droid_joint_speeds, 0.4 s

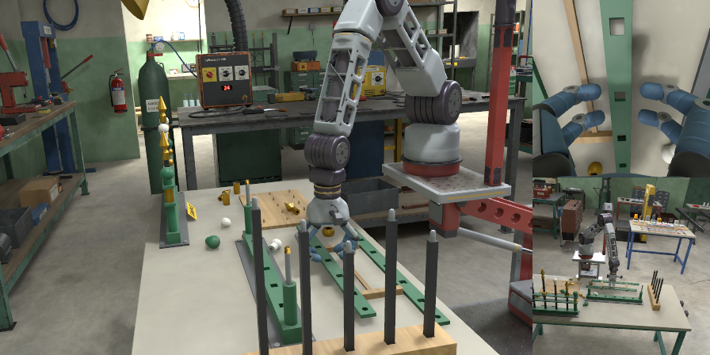R joints -35 43 113 -1 23 37, 702 292 28, 2 0 -100, 100 -1 2, 42, tips 18 -29 131, 18 29 131, -18 28 130, -18 -29 130. Torso joints 406. Base. Camera 1012 1269 505, -17 -95 -26, -98 19 -5

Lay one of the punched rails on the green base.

[0.00, 0.09, -0.02, -0.01, -0.07, 0.01, 0.66, 0.000, 0.000, 0.000, 0.000, 0.000, 0.000, 0.000, 0.000, 0.000, 0.000, 0.000, 0.000, 0.000, 0.000, 0.000, 0.000]
